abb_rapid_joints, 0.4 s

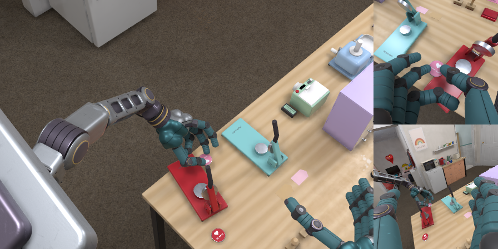R joints 102 30 19 96 65 89 -38, 386 -751 481, 93 36 -7, 33 -90 -29, 202, tips 0 -119 232, 37 116 235, 0 116 235, -37 116 235. L joints -29 88 -19 52 55 56 -24, 722 -410 111, -19 -65 -74, -96 27 1, 24, tips 0 27 231, 37 -52 235, 0 -26 236, -37 34 156. Torso joints 229. Camera -163 -357 1701, 54 1 -84, 3 -100 1
T_ROB_R: MoveAbsJ [101.7,30.4,19.3,96.5,65.5,89.4,-37.8], vmax, fine, tool0;
T_ROB_R: g_MoveTo 201.7;
T_ROB_R: Set_thumb [0.0,-119.0,232.1];
T_ROB_R: Set_index [36.8,116.4,234.7];
T_ROB_R: Set_middle [0.0,116.4,234.7];
T_ROB_R: Set_ring [-36.8,116.4,234.7];
T_ROB_L: MoveAbsJ [-29.3,88.1,-19.1,51.5,55.3,55.7,-23.7], vmax, fine, tool0;
T_ROB_L: g_MoveTo 24.2;
T_ROB_L: Set_thumb [0.0,26.7,231.1];
T_ROB_L: Set_index [36.8,-51.7,234.8];
T_ROB_L: Set_middle [0.0,-25.8,236.1];
T_ROB_L: Set_ring [-36.8,34.4,155.7];
Set_torso [228.8];

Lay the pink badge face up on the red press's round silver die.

T_ROB_R: MoveAbsJ [101.7,30.5,19.2,96.4,65.5,89.3,-37.9], vmax, fine, tool0;
T_ROB_L: MoveAbsJ [-27.4,81.9,-19.0,63.4,52.6,58.6,-34.6], vmax, fine, tool0;
T_ROB_L: g_MoveTo 9.3;
T_ROB_L: Set_thumb [0.0,19.1,228.3];
T_ROB_L: Set_index [36.9,-52.2,235.1];
T_ROB_L: Set_middle [0.0,-15.9,232.7];
T_ROB_L: Set_ring [-36.9,34.8,156.3];
